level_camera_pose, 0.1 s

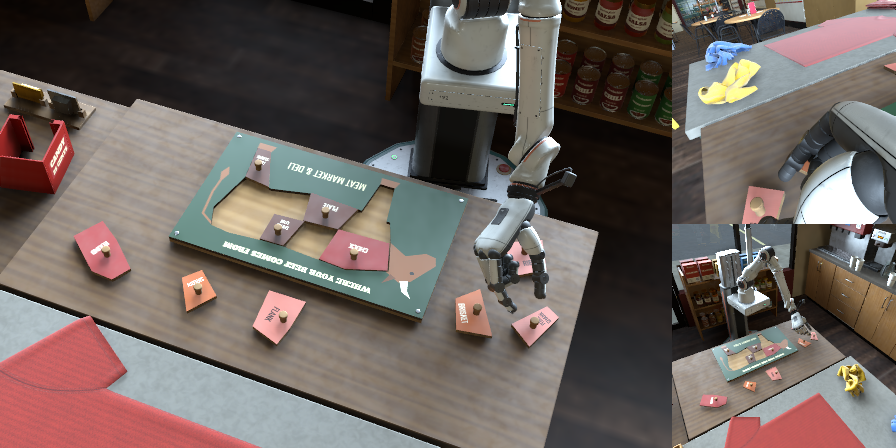R 382 1425 970, 34 70 -63, -88 1 -47, 27, tips 21 33 177, 21 101 178, 9 62 105, -14 57 94, -31 56 84. Base. Camera 1487, 1 78 63, 100 -1 0
R596856493534570437412501453027t500500500i500500500m500500500r500500500l500500500 B500500500

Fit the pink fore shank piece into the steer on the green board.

R597857491534570437412501453022t500505500i500493500
